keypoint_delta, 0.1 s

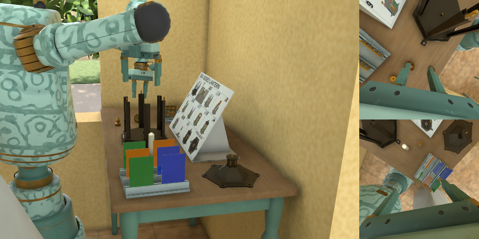R -118 232 1179, 1 100 0, 89 -1 -46, 110. L -180 412 1714, -4 97 -24, -85 -16 -50, 44. Base. Camera 1336, 1 29 96, 100 -2 0

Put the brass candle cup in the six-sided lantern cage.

R500500500 L500537531492498500506493468
